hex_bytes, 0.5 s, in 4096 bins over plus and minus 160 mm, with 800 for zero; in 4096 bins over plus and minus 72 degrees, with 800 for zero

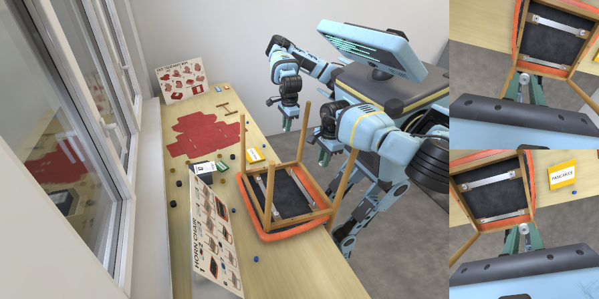R 243 623 924, 0 100 1, -24 -1 97, 21. L 327 613 672, 0 100 0, -25 0 97, 21. Base. Camera 945, -4 62 78, 100 6 0

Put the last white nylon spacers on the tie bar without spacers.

6A971BDCC7FB80080FFE175888AE068067FD80EFFF800800800
